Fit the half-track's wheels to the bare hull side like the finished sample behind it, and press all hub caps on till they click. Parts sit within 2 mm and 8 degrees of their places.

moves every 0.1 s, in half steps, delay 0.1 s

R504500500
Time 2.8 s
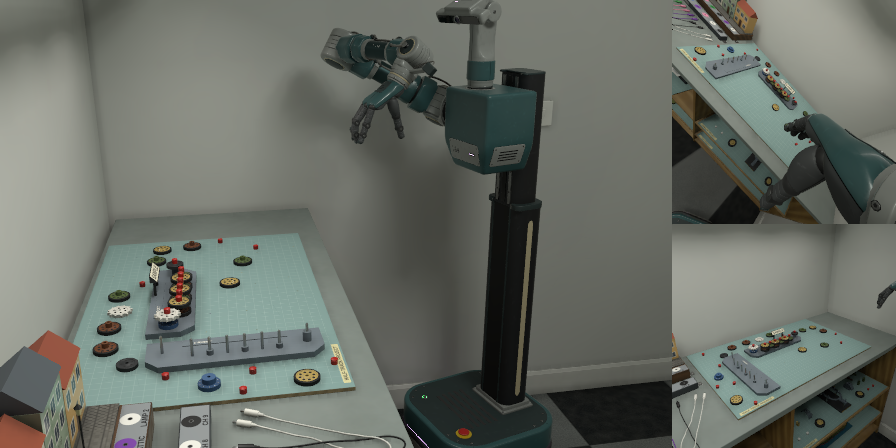C519 R526590688501600499409500458096t515488623i521606624m504606625r487607622l472604602e503542768

hold
Ri501500500r500489501l500498501
Ri502500500m501500500r500458494l502476507
Rm502500500r502437467l506446496
Rm502500500r503451448l507440468
Ri501500500l505464455
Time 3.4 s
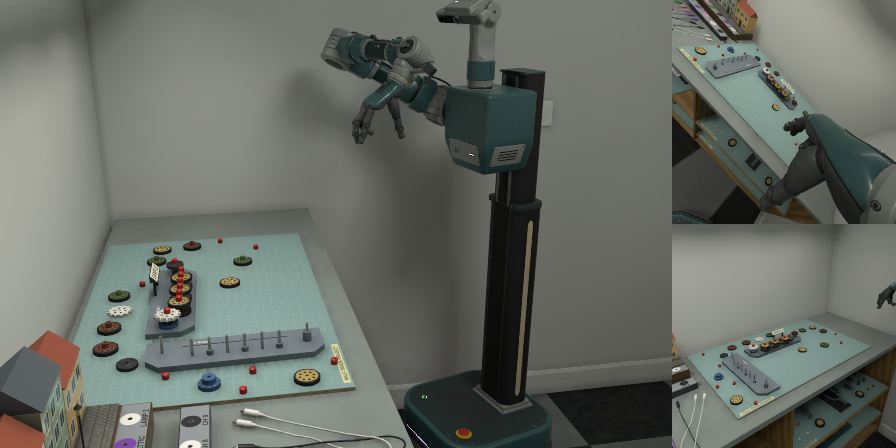C519 R526590688501600499409500458096t515488623i523605624m505606625r489548601l476560605e503542768

Rl501491466
Rl500501485
Rr500501495
Rl500500497 B502501502
B506503506
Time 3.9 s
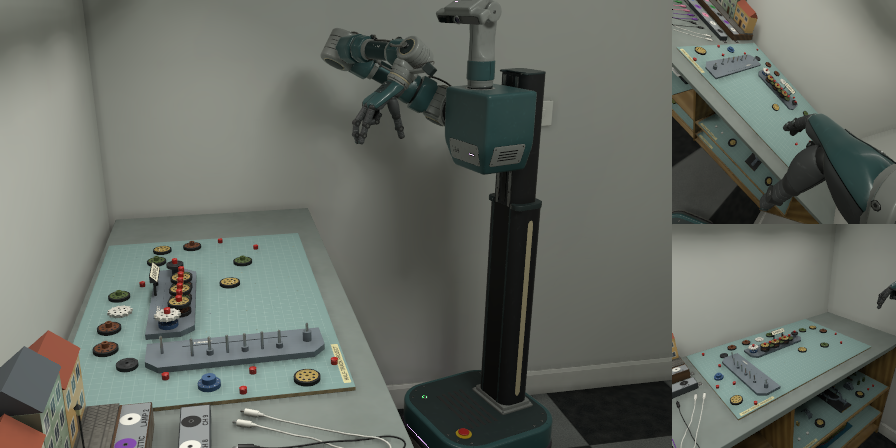C519 R526590688501600499409500458096t515488623i524605624m506606625r490540568l479539561e503542768

B512507512
B518511518
B525515524
B531519530
B536523536
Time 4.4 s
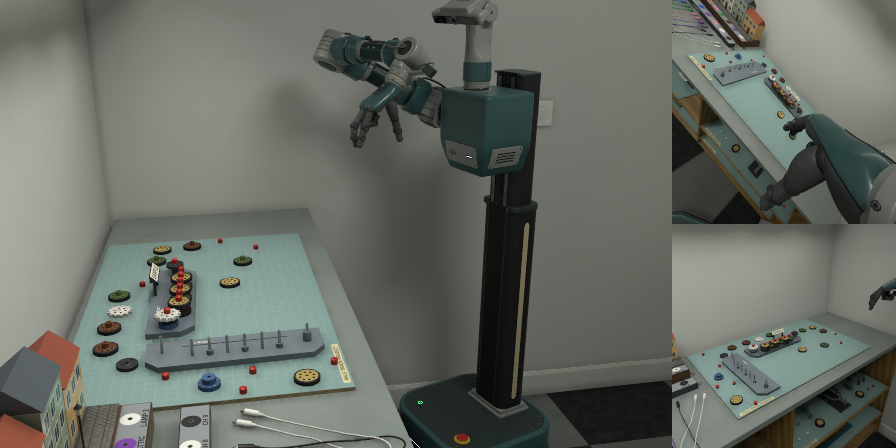C519 R524590676501600499412500453096t515488623i524605624m506606625r490540566l478539559e498543757

R502500498 B540526541
B544528546
B548530549
B551533552
B554535555
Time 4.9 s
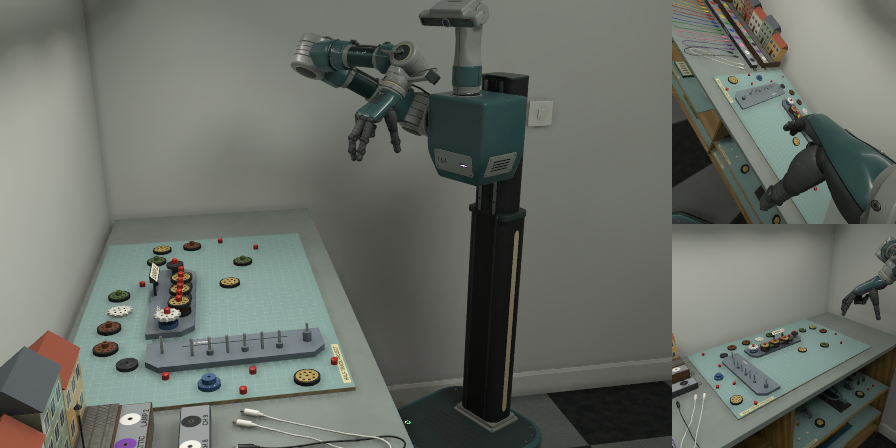C519 R521590642501600499420500441096t515488623i524605624m506606625r490540566l478539559e484543720

B556537558
B558538559
B558538560
B558538560
B557537560
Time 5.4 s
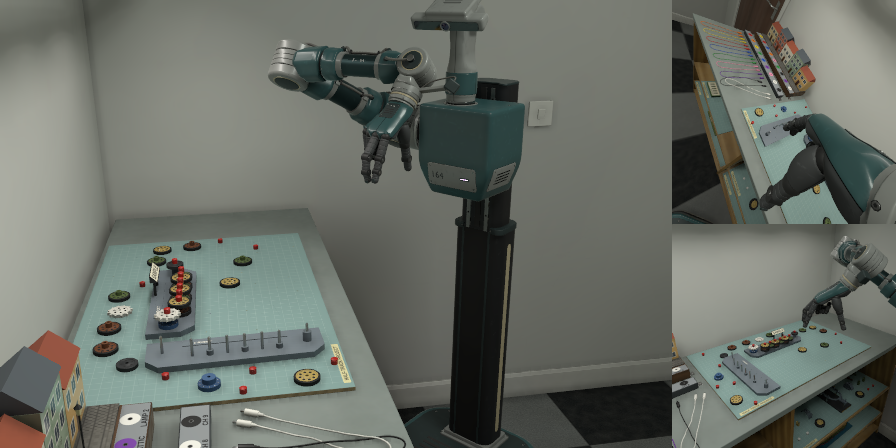C519 R526590597501600500433500426096t515488623i524605624m506606625r490540566l478539559e474542667

B557537558
B555536556
B553534553
B549532550
B545529547
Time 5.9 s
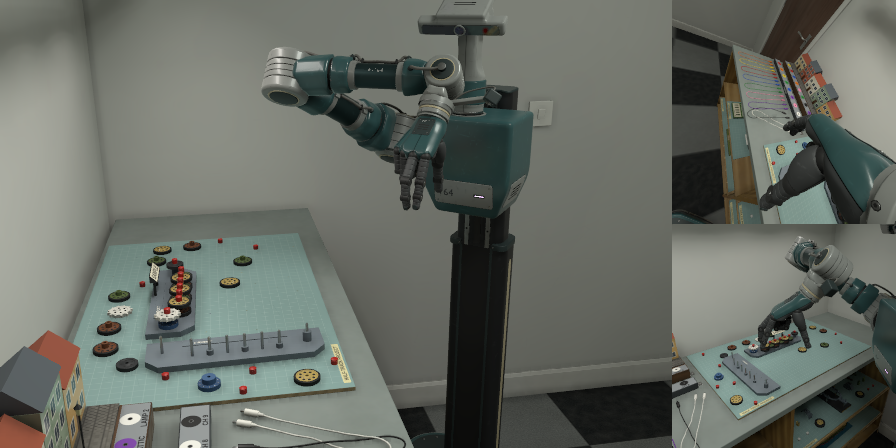C519 R540590555501600500449501414096t515488623i524605624m506606625r490540566l478539559e475542613

B541526543
B537523538
B532520532
B527516526
B521512520
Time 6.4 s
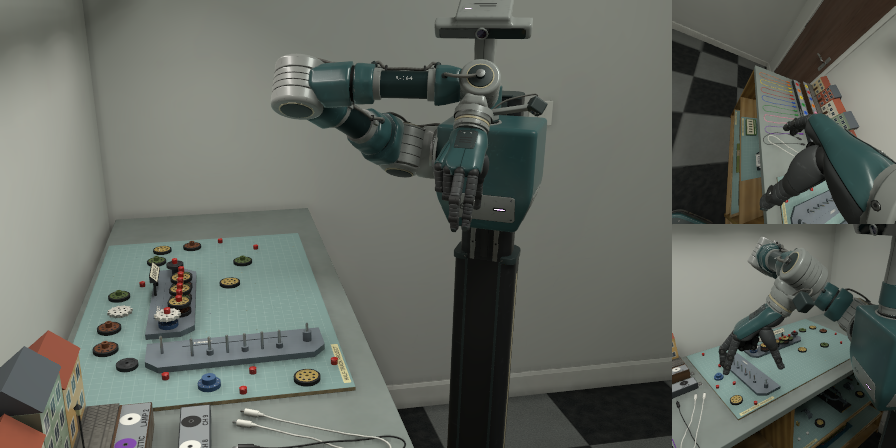C519 R554590528501600500461500408096t515488623i524605624m506606625r490540566l478539559e482542575

B515508515
B508505508
hold
hold
hold
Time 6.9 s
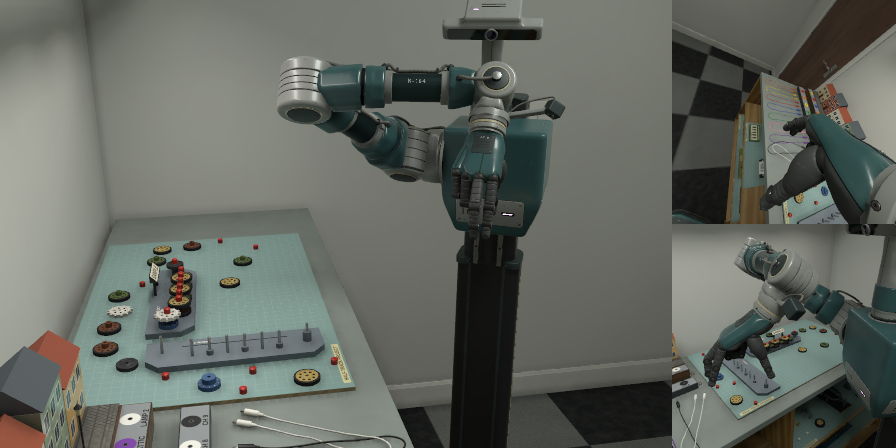C519 R558590522501600500464500407096t515488623i524605624m506606625r490540566l478539559e486542563

hold
hold
hold
hold
hold
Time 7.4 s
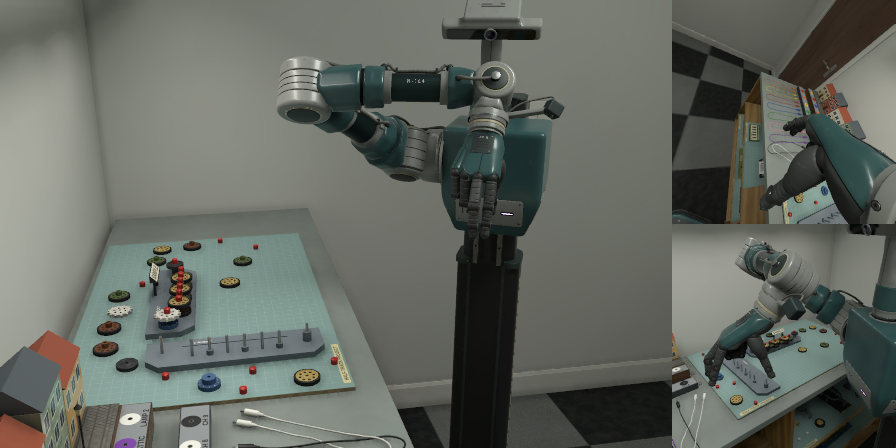C519 R558590522501600500464500407096t515488623i524605624m506606625r490540566l478539559e486543563

hold
R500500500
R490504495
R473510488500500498500
R454514481500500496500e456524527
R438520479500500496500e445532536
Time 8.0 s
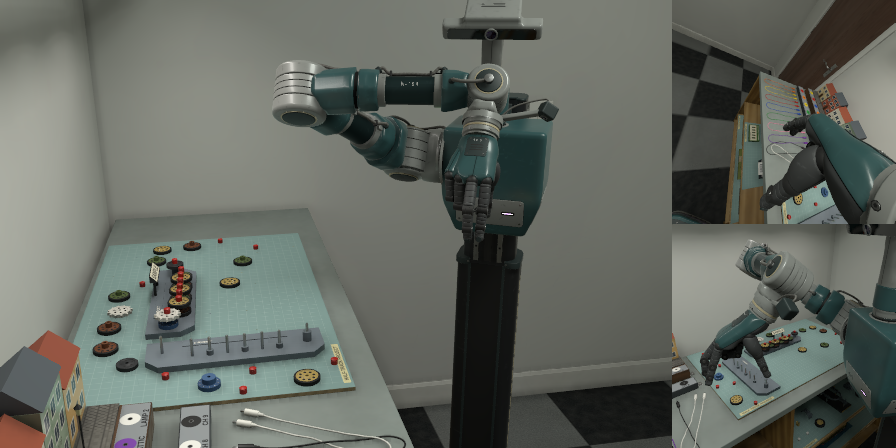C519 R554591520502600500465501407096t515488623i524605624m506606625r490540566l478539559e483544564

R424528478498500496500e435538549
R410538479498500496500e428550560
R398546482498500496500e425556572
R389554490e428560582
R386560499e431562591
